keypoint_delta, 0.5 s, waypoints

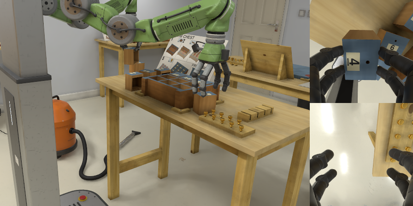R 191 261 929, 0 100 0, 76 0 65, 87, tips 19 -51 147, 18 51 146, -18 52 147, -18 -52 147. L -118 237 1598, 3 100 1, 94 -2 -34, 49, tips 18 32 146, 18 -33 146, -18 -33 146, -18 32 146. Base. Camera 435, 1 32 95, 100 -4 0

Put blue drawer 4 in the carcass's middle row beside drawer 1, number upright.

R500501500503499502496499496t500500500i500500500m500500500r500500500 L607490392494498546518501476t500473490i500539484m500539484r500462485
